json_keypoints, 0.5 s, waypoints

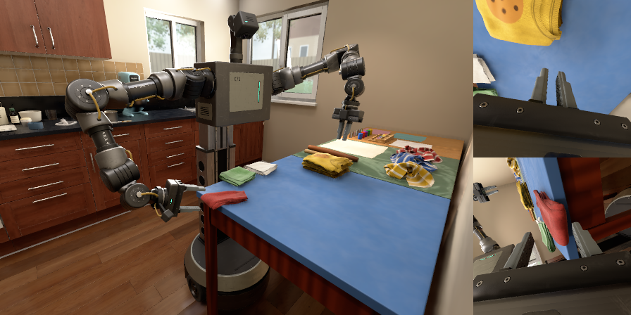R 309 -385 874, 14 94 -30, -4 -30 -95, 64. L 501 226 1043, -1 -17 -99, 100 -5 0, 15. Base. Camera 905 -738 1266, -71 62 -33, 66 75 2
{"right": {"points": [292.0, -498.0, 910.8, 310.9, -372.3, 914.5, 307.3, -397.5, 834.4]}, "left": {"points": [502.2, 246.3, 1160.9, 518.5, 225.6, 1042.6, 483.9, 227.2, 1042.6]}, "base": [0.0, 0.0, 0.000]}

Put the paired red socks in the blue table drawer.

{"right": {"points": [275.7, -502.3, 890.4, 298.9, -378.1, 904.5, 295.4, -396.6, 822.6]}, "left": {"points": [502.3, 246.6, 1160.8, 518.6, 225.9, 1042.4, 484.0, 227.5, 1042.4]}}
